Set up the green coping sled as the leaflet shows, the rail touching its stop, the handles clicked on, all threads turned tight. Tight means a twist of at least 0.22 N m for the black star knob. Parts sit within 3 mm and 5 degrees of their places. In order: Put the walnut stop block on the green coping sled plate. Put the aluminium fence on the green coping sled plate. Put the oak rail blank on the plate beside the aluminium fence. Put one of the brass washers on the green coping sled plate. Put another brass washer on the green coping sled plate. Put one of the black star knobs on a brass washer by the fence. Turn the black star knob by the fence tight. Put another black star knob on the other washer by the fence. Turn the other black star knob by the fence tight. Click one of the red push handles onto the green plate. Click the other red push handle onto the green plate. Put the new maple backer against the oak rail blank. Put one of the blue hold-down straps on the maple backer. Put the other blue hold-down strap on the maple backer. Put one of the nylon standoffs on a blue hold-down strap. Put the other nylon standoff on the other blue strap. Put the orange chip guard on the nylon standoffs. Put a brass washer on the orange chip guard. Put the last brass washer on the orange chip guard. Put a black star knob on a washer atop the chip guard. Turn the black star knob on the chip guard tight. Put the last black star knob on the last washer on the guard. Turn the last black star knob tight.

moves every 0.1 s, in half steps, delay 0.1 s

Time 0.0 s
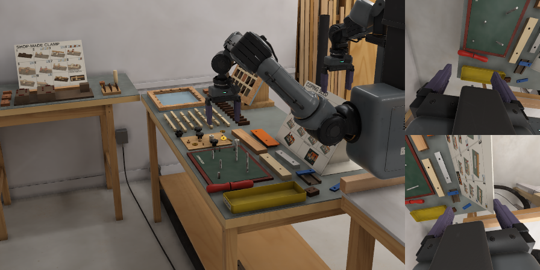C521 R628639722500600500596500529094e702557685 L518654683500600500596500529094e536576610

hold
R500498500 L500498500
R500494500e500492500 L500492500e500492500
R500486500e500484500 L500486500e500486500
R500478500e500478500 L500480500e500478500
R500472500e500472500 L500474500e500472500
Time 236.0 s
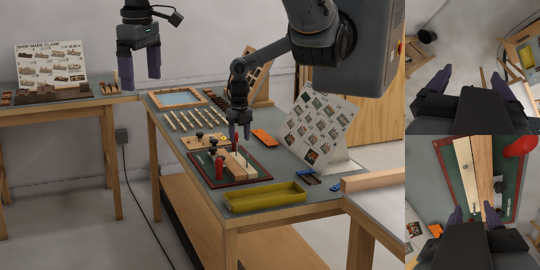C521 R534690725500600500405500470052e598583720 L469573523500600500546500589094e534495485

B499472535
B499461548
B499452558
B498446565
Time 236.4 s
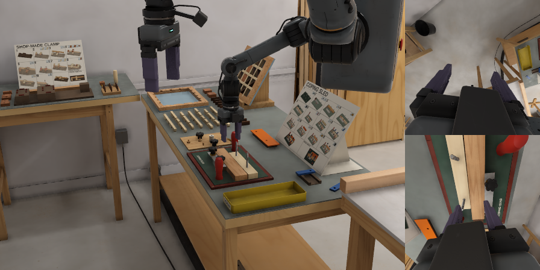C521 R523690729500600500410500457052e586583732 L486573519500600500533500594094e556495490

B498443569
B499443571
B500444569
R498500499 B499448565
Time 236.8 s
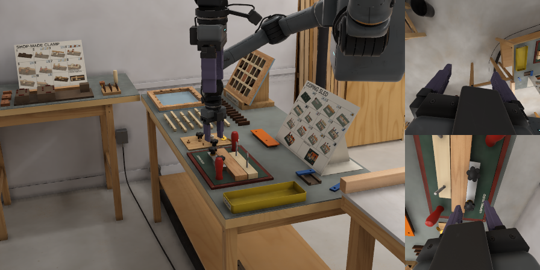C521 R505690731500600500421500438052e566583748 L514573518500600500512500599094e588495505

B499454557
B499463546
B499473534
B499484520
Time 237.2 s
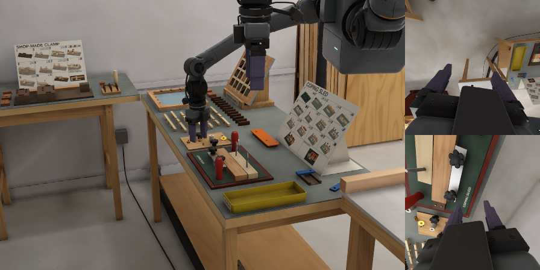C521 R492690730500600500431500427052e550583755 L533573521500600500497500600094e608495519

hold
hold
hold
hold
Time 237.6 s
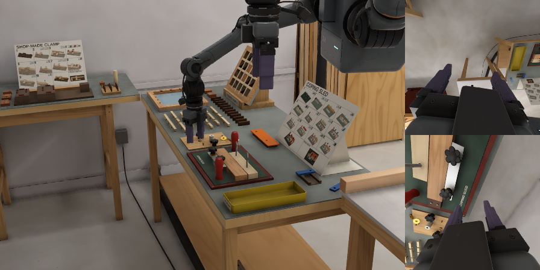C521 R491690730500600500432500427052e549583756 L534573521500600500496500600094e609495520

hold
hold
R518500489500494500496
R538502478500486500500
R561504463500478500500
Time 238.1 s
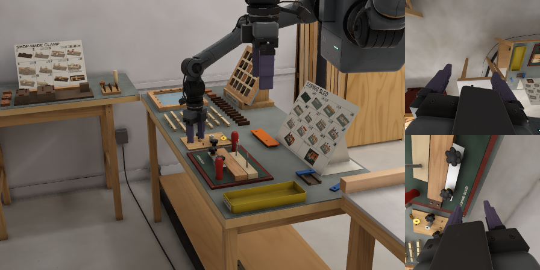C521 R494690728500600500435500424052e551583758 L534573521500600500496500600094e609494520

R578504453500470500500
R588506447500466500500
R590506448500466500500
R587504449498468499500
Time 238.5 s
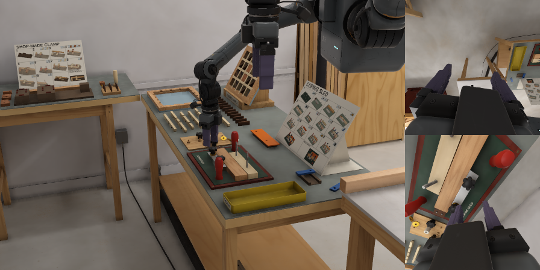C521 R512691718499600500454500411048e557583763 L534573521500600500496500600094e609495520

R588504447499468497500
R588504447501466498500
R588504445500466500500e502510497
R588504447500468500500e499510495
